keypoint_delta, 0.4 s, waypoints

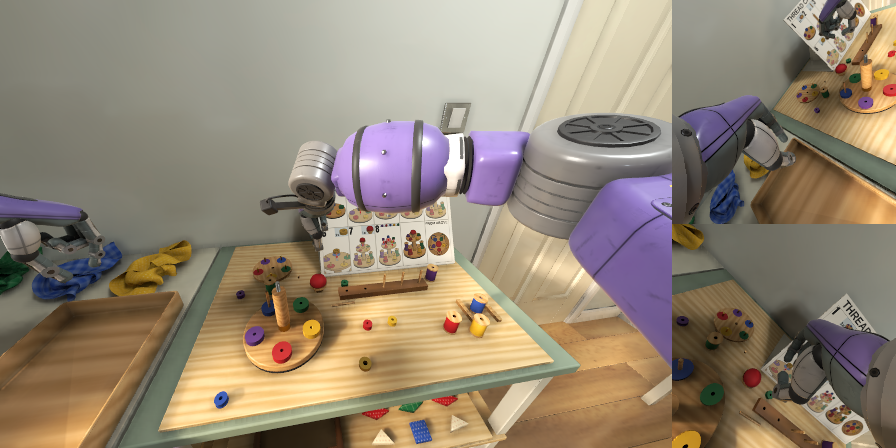R -45 289 434, 14 99 3, -27 1 96, 9, tips 17 30 106, 18 64 108, 6 43 74, -10 41 66. L -404 227 276, 0 100 0, -37 0 -93, 10, tips 15 -29 125, 15 -64 125, 6 -44 74, -10 -40 66. Base. Head -8 29. Camera 459, 0 48 88, 100 0 0

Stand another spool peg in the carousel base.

R536520481509498514512498496t501508497i501490496m500500497r500500498 L500500500498500496502500504i500500500m500500500r500500500 B500500500
